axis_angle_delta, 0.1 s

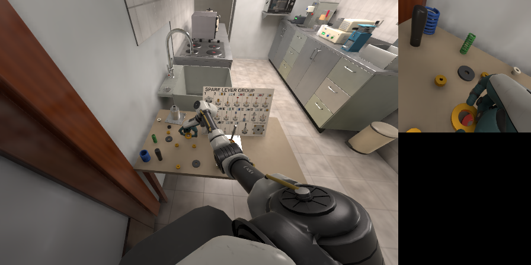R 582 -250 32, -12 15 -98, 60 80 4, 23, tips 17 20 107, 17 73 108, 7 44 63, -10 41 57, -22 41 51. Base. Head -29 46. Camera 85 -42 672, 58 -33 -75, -48 -88 2

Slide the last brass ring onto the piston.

position: -1.7 -2.4 2.6; rotation: 0.48 0.88 -0.01 0.8; gripper: 0.8; thumb: 0.0 0.7 -0.2; index: 0.0 -0.6 -0.2; middle: 0.0 0.0 0.0; ring: -0.1 0.0 -0.1; little: 0.0 0.0 0.0
base: 0.0 0.0 0.0
